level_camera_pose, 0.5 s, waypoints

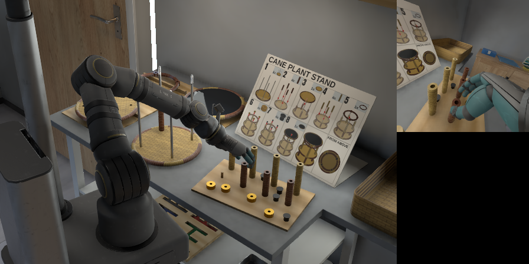R 141 896 1265, 34 87 37, 74 0 -68, 32, tips 12 17 104, 18 62 105, 3 62 105. Base. Camera 1005, 0 53 84, 100 -1 0
R535724566534587537574500432032t500500500i500500500m500500500 B500500500

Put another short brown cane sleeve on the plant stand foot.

R536732567534587537574500432033t500499501
